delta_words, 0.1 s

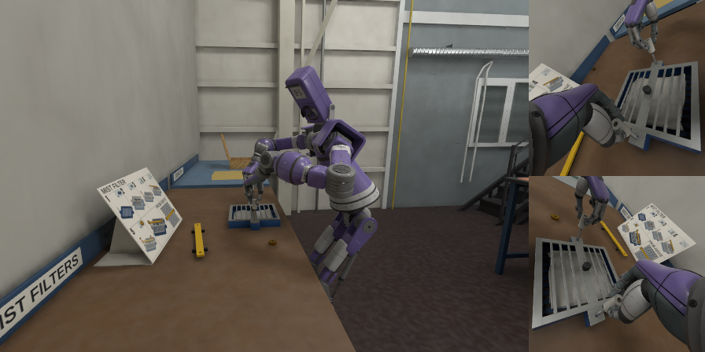R -70 335 1385, 0 100 0, -64 0 -77, 15, tips 14 30 124, 24 59 125, 6 60 125, -10 43 56. L -44 334 1119, 0 100 0, 77 0 -64, 14, tips 15 -30 124, 23 -59 126, 6 -58 125, -10 -43 55. Base. Camera 465, 0 19 98, 100 0 0

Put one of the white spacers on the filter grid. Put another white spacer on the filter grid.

R down 11 close 14t501510497i499496498m500495498r500499501 L down 11 close 13t502484495i498509497m500506497r500500500
